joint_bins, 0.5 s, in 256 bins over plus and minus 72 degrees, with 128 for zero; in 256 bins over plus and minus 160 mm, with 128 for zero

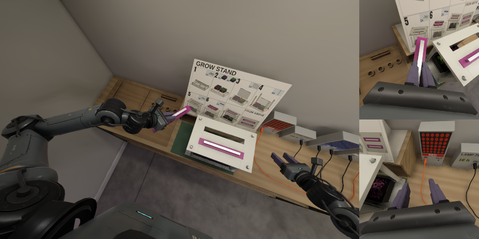R joints 73 95 -112 117 -8 -8 -103, 437 -428 205, 66 24 -71, 34 -94 0, 50. L joints 30 61 -48 137 -47 -41 -90, 424 138 279, 57 -42 -70, -59 -81 0, 11. Torso joints 769. Base. Head 20 69. Camera 213 19 854, 34 12 -93, 34 -94 0

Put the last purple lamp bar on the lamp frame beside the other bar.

128 128 128 128 128 128 128 135 148 97 120 109 107 145 114 0 128 128 128 128 128 128
